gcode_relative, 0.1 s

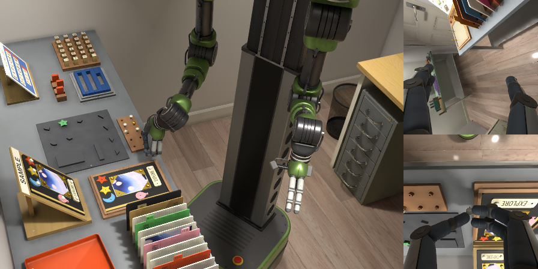R 353 -226 42, 26 -15 -95, 43 90 -3, 2, tips 0 -10 128, 12 10 131, -12 7 130. L 404 374 240, 69 32 -65, -59 -28 -76, 126, tips 0 75 145, 12 -74 147, -12 -74 147. Base. Camera 1414 688 1434, -62 -40 -68, -60 80 8

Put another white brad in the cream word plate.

T1 G91 G1 X13.2 Y19.4 Z0.3 A0.0 B0.0 C4.8 S0.1
